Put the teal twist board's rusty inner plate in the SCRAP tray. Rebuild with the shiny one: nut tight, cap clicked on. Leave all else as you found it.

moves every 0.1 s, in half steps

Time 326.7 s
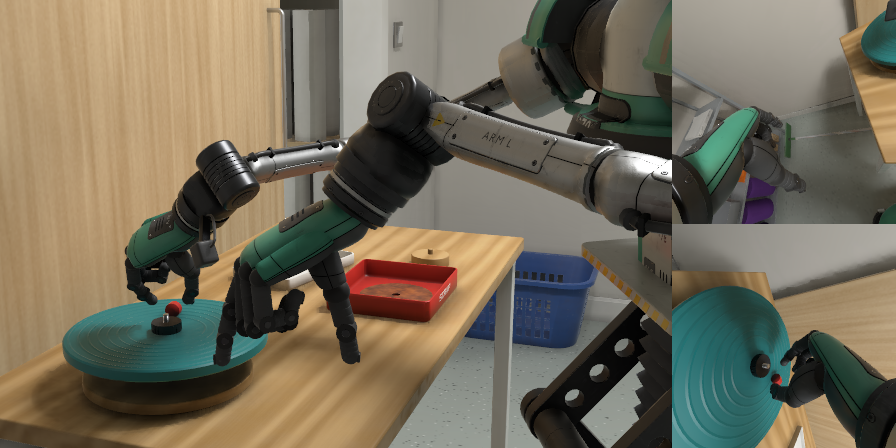C514 R441594534505585553400502505016t515524624i516565624m506543574r490540566l479539559e522549571 L486573430500600500600500505064t516507624i516400625m506456574r490460566l479461560e561529361

R500506506531504500500t500505499i500496499l501500500
R500506506531506500500t501512497i502490497m500500498r500501498l500500498
R502506504530506499500t500500501i500503500m499500500r501500500l500499500
R502506504527504499500r500500501l500500501
R500504503521504500500t499494502
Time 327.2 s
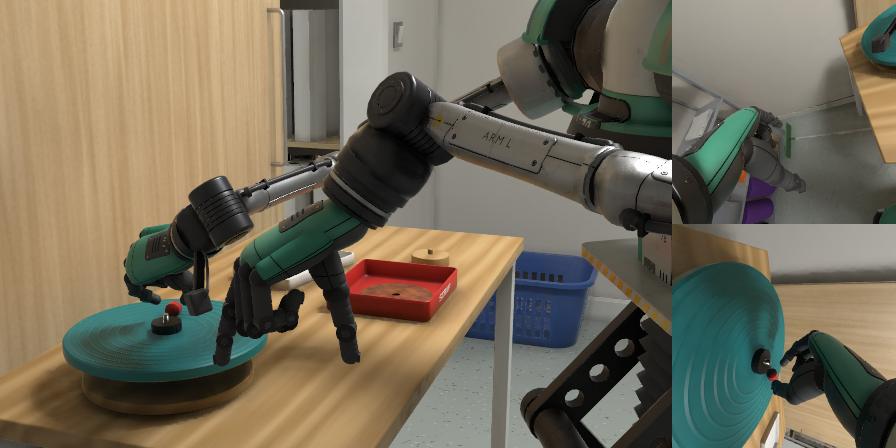C514 R441595536508568572400501509015t515526625i516568625m506543574r490540566l479539560e518550563 L486573430500600500600500505064t516507624i516400625m506456574r490460566l479461560e561529361

R499502502513502500500t500498500m500500501
hold
R502500501503500500500
hold
hold
hold
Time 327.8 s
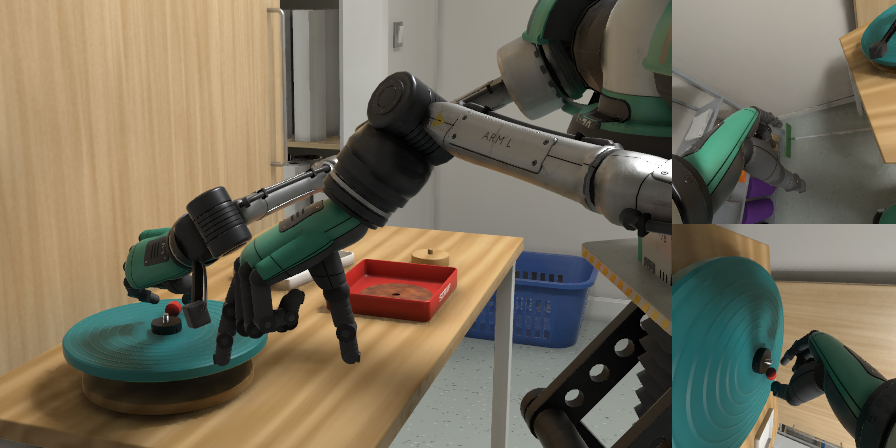C514 R441596537508565575401501510017t515525624i516569625m506543574r490540566l479539560e518550560 L486573430500600500600500505064t516507624i516400625m506456574r490460566l479461560e561529361

R497512516
R496524530
R499526533
R502518520t500503500i499499500
R503512513t500509500i500494500
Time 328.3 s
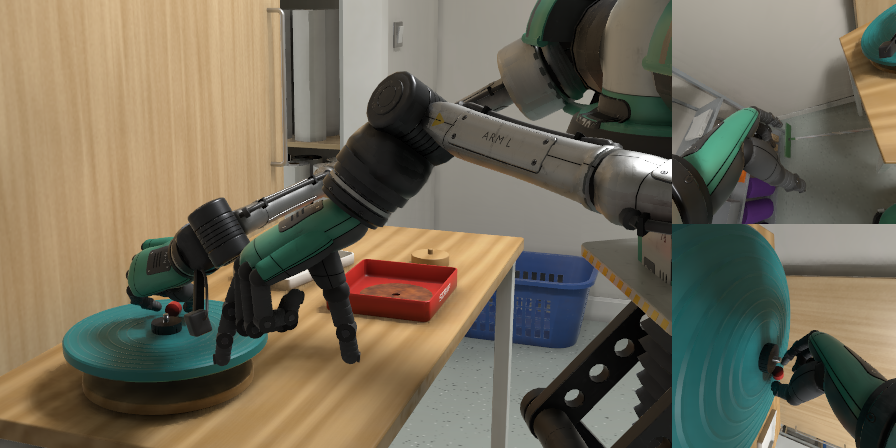C514 R440600542508565575401501511015t515526624i515569625m506543574r490540566l479539560e519551563 L486573431500600500600500505064t516507624i516400625m506456574r490460566l479461560e561529361

R502506507t500505500i500490501
R502502504t500505500i501490500
Rt500504500i500495500
R500500500t500503499i500497499
Rt501507498i501493498m500500498r500500498l500500498
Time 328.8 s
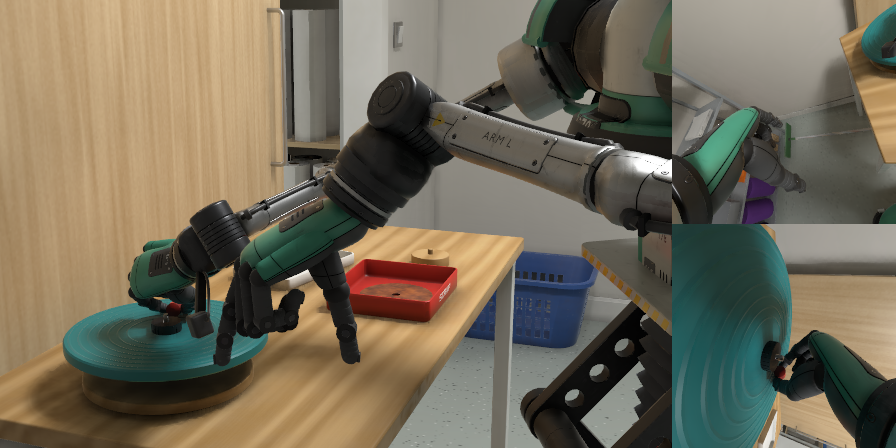C514 R441601543508565575401501511006t515531625i515561626m506543574r490540566l479539560e520551564 L486573430500600500600500505064t516507624i516400625m506456574r490460566l479461560e561529361

Rt501509497i501491497m500500497r500500497l501500497
Rm500500497r500500497
Rt501509497i502490497m500500497r500500497l501501497
Rt501509498m500500497r500500497
Rm500500497r500500497l500500498
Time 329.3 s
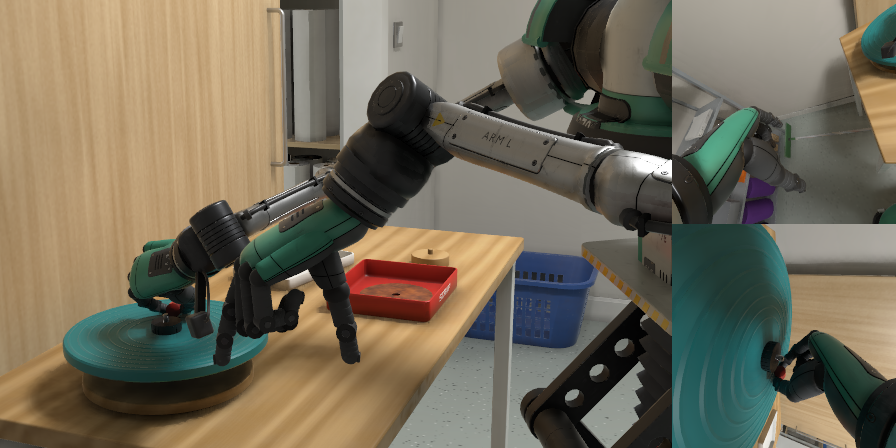C514 R441601543508565575401501510006t515532624i516560626m506544569r490540561l479540555e520551563 L486573430500600500600500505064t516507624i516400625m506456574r490460566l479461560e561529361

Ri501491497m500500497r500500497l500500498
R500498500
R500490500m500500497r500501497l500501498
R500484500
R499486502m500500497l500501498
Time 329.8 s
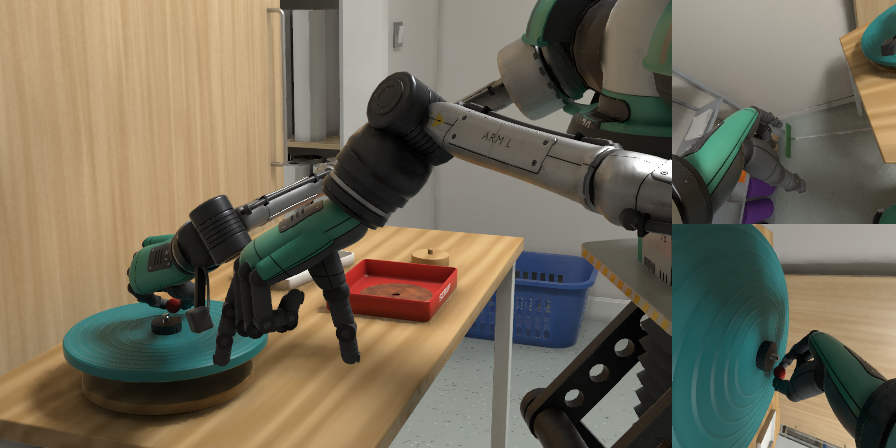C514 R440599543508565575401500510006t515531624i516560625m506544565r490541557l478541552e519551564 L486573430500600500600500505064t516507624i516400625m506456574r490460566l479461560e561529361

R500492503497500500500
R500494503489500501500i501492498m500501498r500501499l500501499e503492518
R502496504476500503500
R501496508461502503500
R504496511449502504500i501491497r500502499
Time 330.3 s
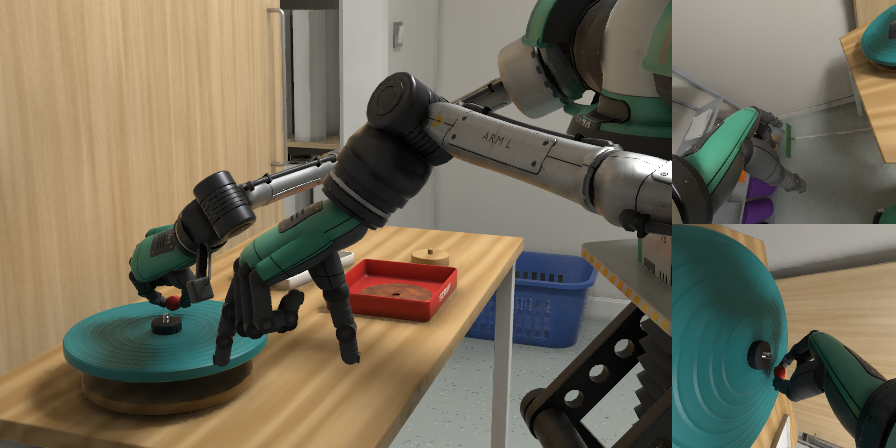C514 R440598543507579561401501511006t515532624i516561626m506545563r490542556l478542551e521550570 L486573430500600500600500505064t516507624i516400625m506456574r490460566l479461560e561529361

R503494513445500506500
R503496513442500506500
R500496513442500506500
R500496513442502506500e543492554
R501498511444502505500
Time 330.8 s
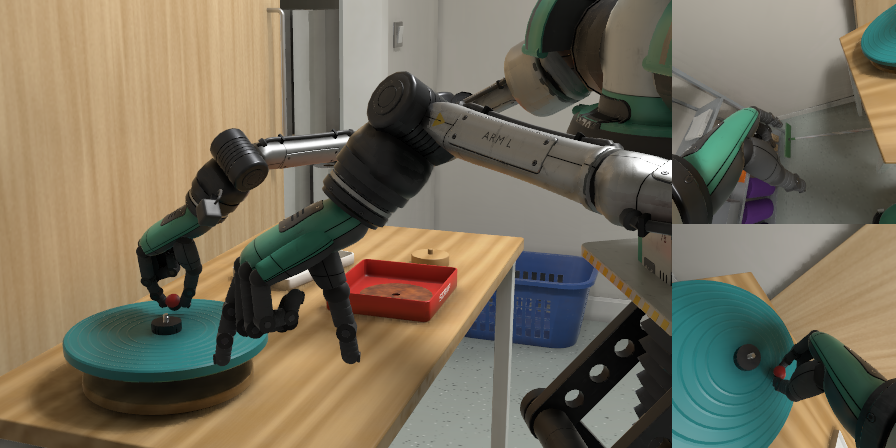C514 R440598545502599515401500511006t515532624i515560626m506545563r490544556l478542551e532550585 L486573430500600500600500505064t516507624i516400625m506456574r490460566l479461560e561529361

R503500513444500505500
R503502513442500506500
R503502513442500506500
R503502513442502506500
R503502513444502505500
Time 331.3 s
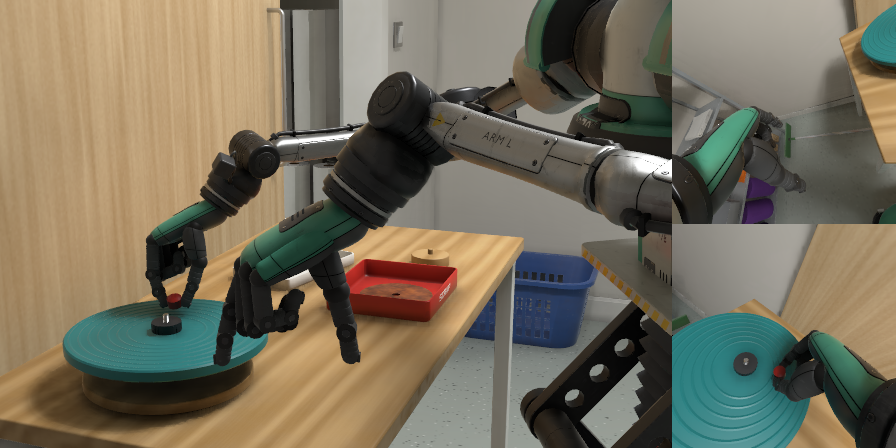C514 R441598545497594467401501511006t515532624i515560626m506545563r490544556l478542551e543549594 L486573430500600500600500505064t516507624i516400625m506456574r490460566l479461560e561529361

R502502510452500504500
R501502508465500504500
R499502504476500503500
R500502503486502501500
hold
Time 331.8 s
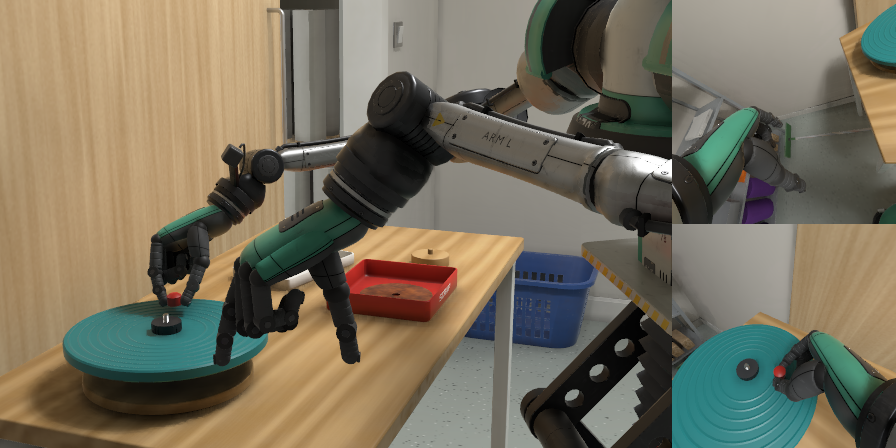C514 R441598546495583445401501511006t515532624i515560626m506545563r490544556l478542551e548550597 L486573430500600500600500505064t516507624i516400625m506456574r490460566l479461560e561529361

hold
hold
R500492494
R499486486
R500480472
R499482460
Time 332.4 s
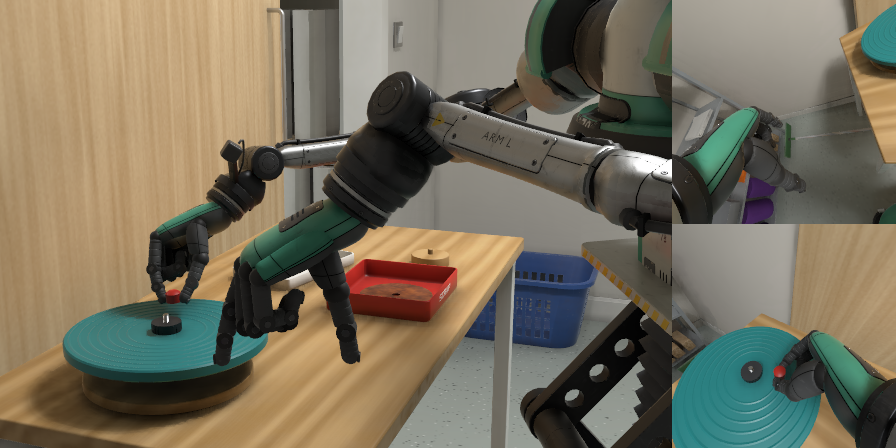C514 R441595543495583445401501511006t515532624i515560626m506545563r490544556l478542551e547550597 L486573430500600500600500505064t516507624i516400625m506456574r490460566l479461560e561529361

R499488452
R500496450e486506488
R499500457
R499500470499500502500
R501502480
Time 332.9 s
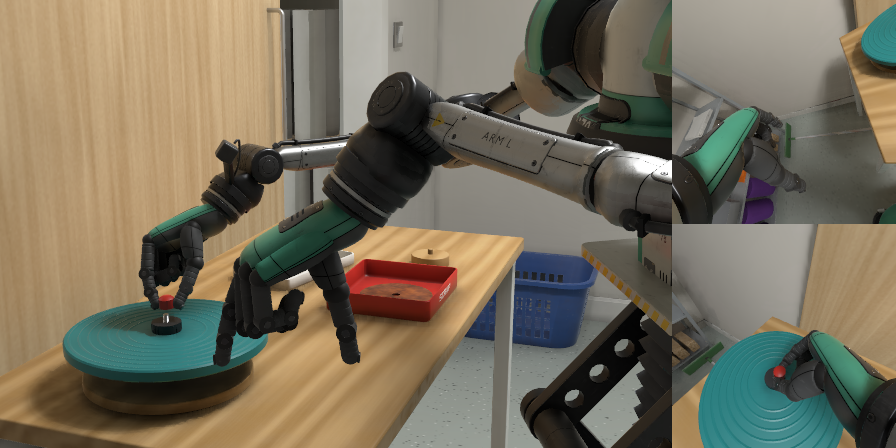C514 R440594533495583445401501511006t515532624i515560626m506545563r490544556l478542551e544551594 L486573430500600500600500505064t516507624i516400625m506456574r490460566l479461560e561529361

R502502488
R500500494
hold
hold
hold
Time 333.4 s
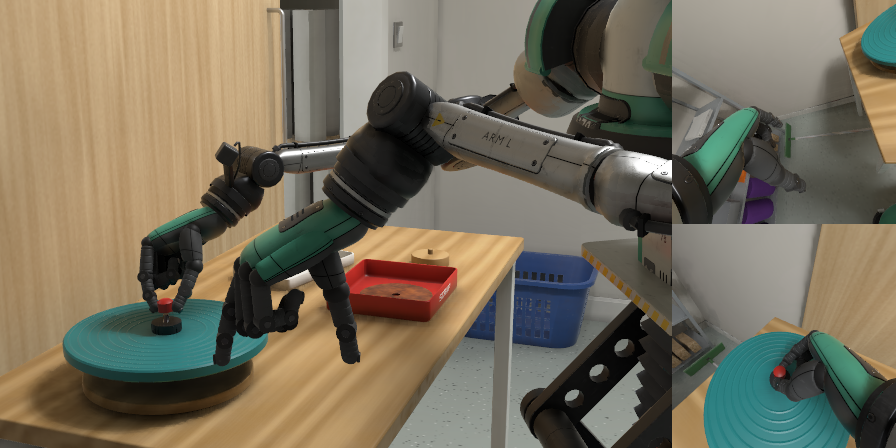C514 R440594531494583444401500511006t515532624i515560626m506545563r490544556l478542551e544552593 L486573430500600500600500505064t516507624i516400625m506456574r490460566l479461560e561529361

R502502501494500500500
R502504501492500501500
R500506503489500501500
R500504500489500501500
R500504500492500501500
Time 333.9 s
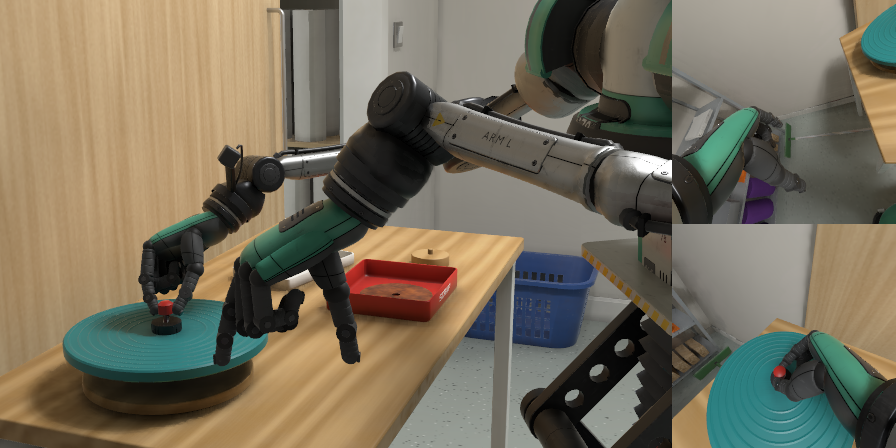C514 R440595531494578438401501511006t515532624i515560626m506545563r490544556l478542551e545553593 L486573430500600500600500505064t516507624i516400625m506456574r490460566l479461560e561529361

R500500500
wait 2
R500500500
R500502500
R500504500
R502506501
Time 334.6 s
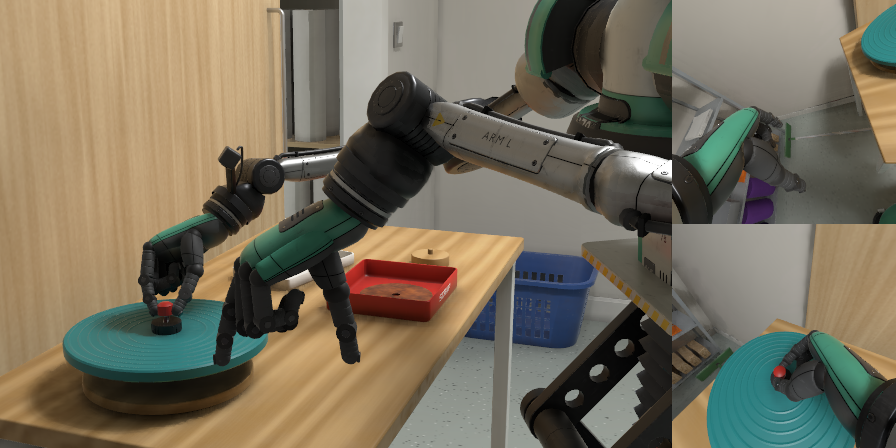C514 R440596531494578437401500511006t515532624i515560626m506545563r490544556l478542551e546553593 L486573430500600500600500505064t516507624i516400625m506456574r490460566l479461560e561529361

R502506501
R500506500
Rt502510497i501492498
R500504500
hold
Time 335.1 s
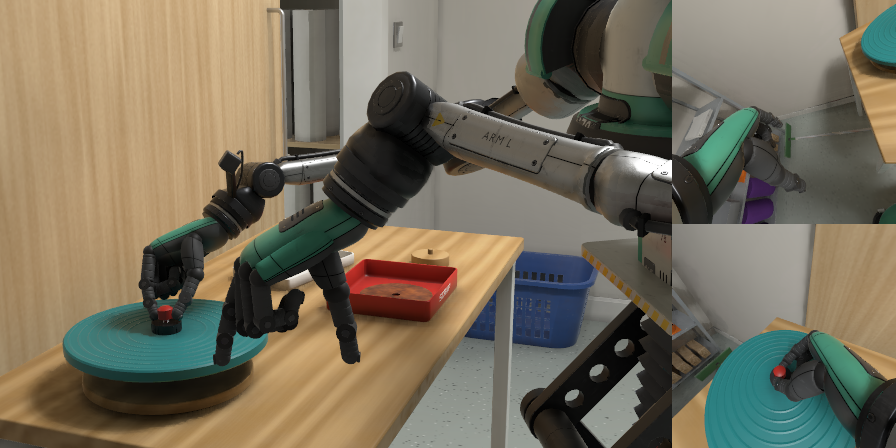C514 R440597531494578437401500511006t516532624i515561626m506545563r490544556l478542551e546553593 L486573430500600500600500505064t516507624i516400625m506456574r490460566l479461560e561529361

hold
hold
Rt501507498i501493498
Rt500502499i500498499
R500500500t500499500i500501500
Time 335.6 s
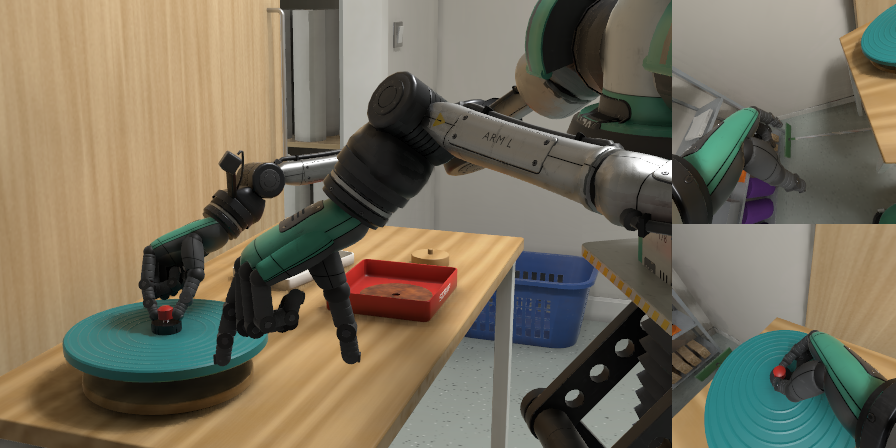C514 R440597531493578437401500511007t516531624i515561626m506545563r490544556l478542551e546554593 L486573430500600500600500505064t516507624i516400625m506456574r490460566l479461560e561529361

Rt500499500i500502500
Rt500499500i499503500
Rt500498500i499503500
Rt500495500i499507500m500500502r500499501l500499501
Rt500494500i500509500m500501504r500499502l500500503
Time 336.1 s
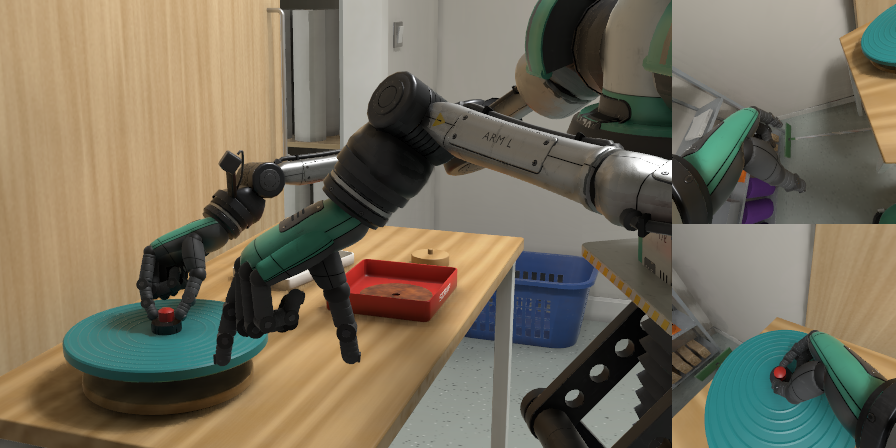C514 R440597531494578437401500511014t515527624i515566625m506545564r490543556l478541552e546553593 L486573430500600500600500505064t516507624i516400625m506456574r490460566l479461560e561529361

Rt500496500i500509500m500499506r500498506l500499504
Ri500503500m500499503r500499504l501497504
Ri500499500m500499506r500498506l501498504
Rr500499505l501499504
Ri500498500m500499504r500499503
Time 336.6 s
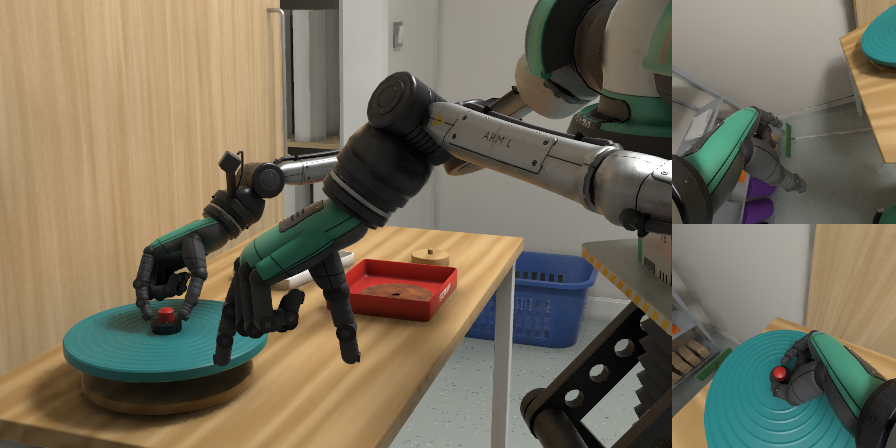C514 R440597531494578437401501511018t515524624i515570625m506543573r490540565l479539559e546554593 L486573430500600500600500505064t516507624i516400625m506456574r490460566l479461560e561529361

R502498501m500500502r500500502
hold
R500494500
R500486500
R500474500
R500468500
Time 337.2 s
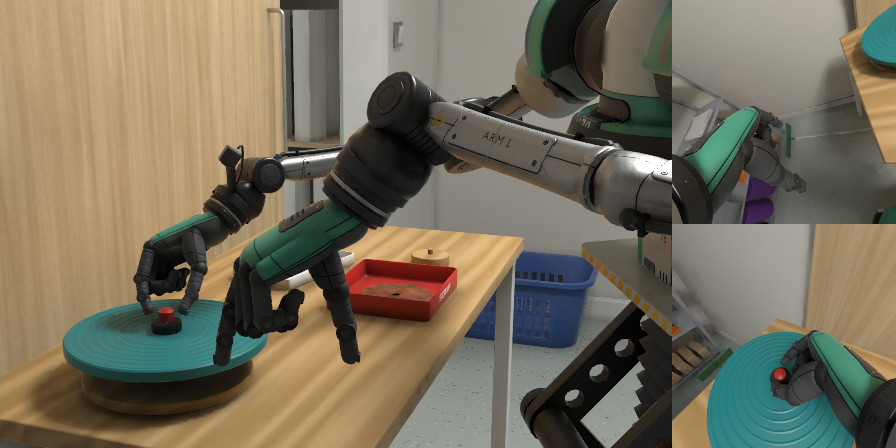C514 R440595531494578437401500511018t515524624i515570625m506544574r490540566l479539559e546553594 L486573430500600500600500505064t516507624i516400625m506456574r490460566l479461560e561529361

R500476500
hold
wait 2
Rt500499500i500501500m500500501
Rt500492502i501510502m499501510
Rt500479502i502519502m498514535
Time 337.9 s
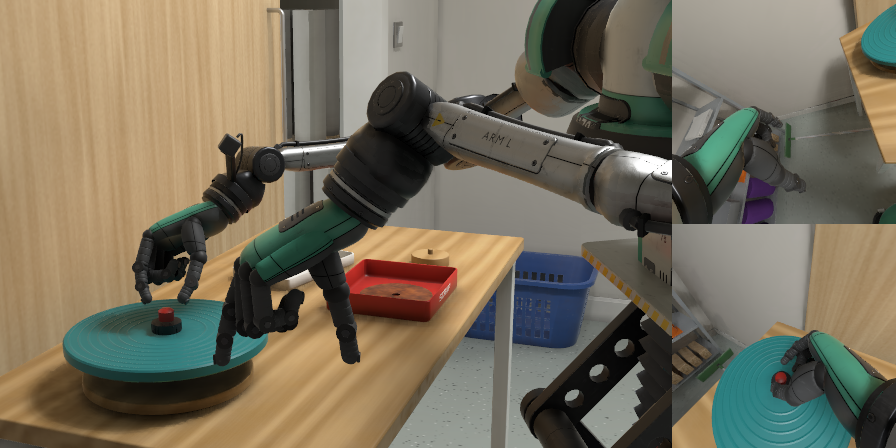C514 R440592531494578437401500511022t515521625i515573626m506543577r490540566l479539559e546552594 L486573430500600500600500505064t516507624i516400625m506456574r490460566l479461560e561529361

Rt500471499i505529499m497544547
Rt500474497i507524497m499557536
Rt500484497i506515497m502544514
Rm503523501
hold
